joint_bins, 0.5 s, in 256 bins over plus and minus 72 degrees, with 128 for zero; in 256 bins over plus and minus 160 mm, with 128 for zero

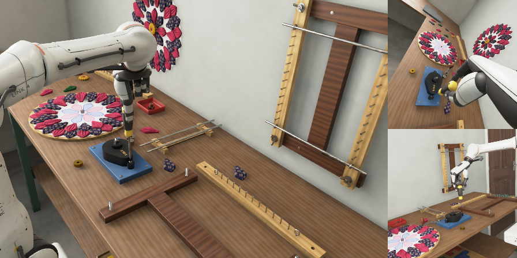R joints -20 -10 105 11 69 -78, 472 265 1026, 5 1 -100, 38 92 3, 12, tips 22 43 176, 22 89 178, 9 64 89, -14 61 79, -31 59 73. Torso joints 335. Base. Camera 7 -564 1524, 57 65 -50, 77 -64 5

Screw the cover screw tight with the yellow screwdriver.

110 119 136 84 107 222 0 128 128 128 128 128 128 128 128 128 128 128 128 128 128 128 128 128 128 128
